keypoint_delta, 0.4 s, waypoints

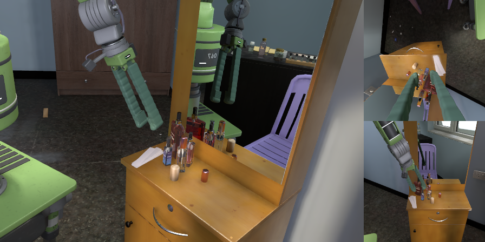R -60 403 830, 41 91 7, -70 26 66, 43. Camera 1318, 4 43 90, 100 -10 0

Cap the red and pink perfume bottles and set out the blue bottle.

R565598417508494544530461568
